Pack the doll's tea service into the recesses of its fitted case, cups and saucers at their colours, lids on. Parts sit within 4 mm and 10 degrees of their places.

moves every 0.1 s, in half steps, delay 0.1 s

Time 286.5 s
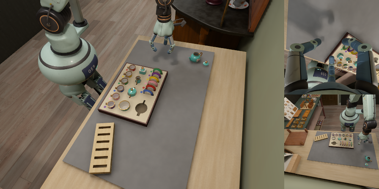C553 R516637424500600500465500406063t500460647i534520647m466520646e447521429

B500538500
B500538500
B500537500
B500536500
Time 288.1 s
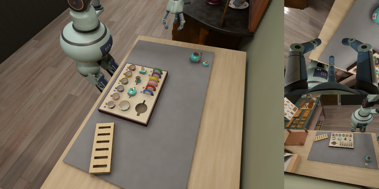C553 R534637470500600500465500406063t500460647i534520647m466520646e465521476

hold
hold
hold
hold
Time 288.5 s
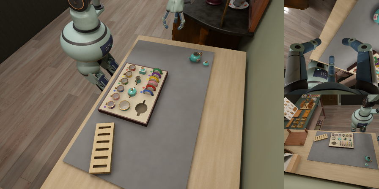C553 R534637470500600500465500406063t500460647i534520647m466520646e466521478

hold
R505490494
R509478487500502500500
R521470468500506500500
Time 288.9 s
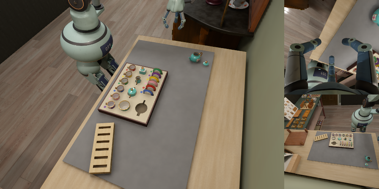C553 R535635470500600500465500406063t500460647i534520647m466520646e465521477

R535470447500508500500
R549482424500512500500
R558500411500514500500
R561524405500514500500
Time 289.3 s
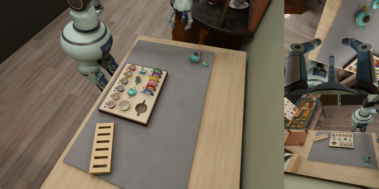C553 R543630457500600500458500409063t500460647i534520647m466520646e468524473

R563540405500514500500
R558552411498514500500
R553560418498512498500
R542562435498510498500
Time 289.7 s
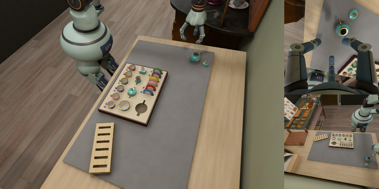C553 R556639437499600500449500414063t500460647i534520647m466520646e480539463

R528556456498508498500
R514542481
R505528494
R500514500
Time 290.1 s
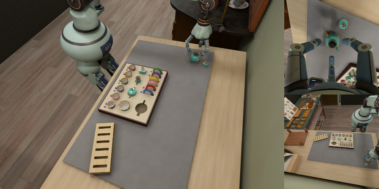C553 R561650429500600500445500416063t500460647i534520647m466520646e487552457

hold
hold
hold
hold
R496508498502502500500
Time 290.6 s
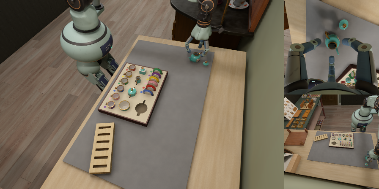C553 R561651429500600500445500416063t500460647i534520647m466520646e487553457

R495518493
R497526494500502500500
R498528498
R500526500
